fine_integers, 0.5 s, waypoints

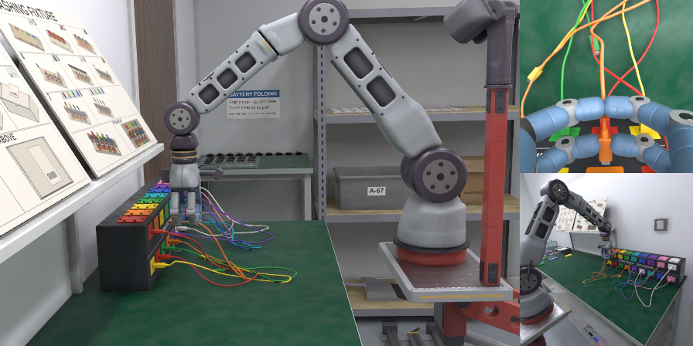R 853 10 120, 0 1 -100, 1 100 1, 0, tips 18 -8 130, 18 5 131, -18 10 130, -18 -13 129. Base. Camera 656 1373 476, 2 -99 -17, -100 -1 -2
85347,980,12017,184,31380,203,0,1816,-770,13027,1842,455,13096,-1842,1028,12980,-1842,-1338,12944,0,0,0

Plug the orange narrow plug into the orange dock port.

88345,897,11632,185,31382,203,0,1821,1017,11677,1842,-2178,10751,-1842,-1530,11006,-1842,1173,11164,-45,22,4
